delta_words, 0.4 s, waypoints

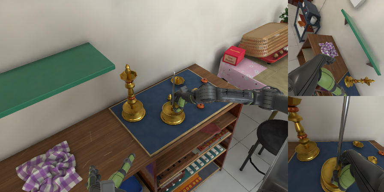R 91 771 771, -52 85 -9, -18 -1 98, 7, tips 17 32 107, 17 64 108, 6 45 63, -10 43 56, -22 42 51. L -116 510 313, 6 24 97, 91 -41 4, 96, tips 15 12 123, 21 -106 124, 4 -106 125, -13 -107 122, -28 -104 102. Base. Camera 841, -4 66 75, 100 6 0

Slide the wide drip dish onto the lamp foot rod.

R down 5 tipnear 1 open 10t499492501i499507500m500500502r500500501l500499502 L left 1 tipaway 0 B500500500
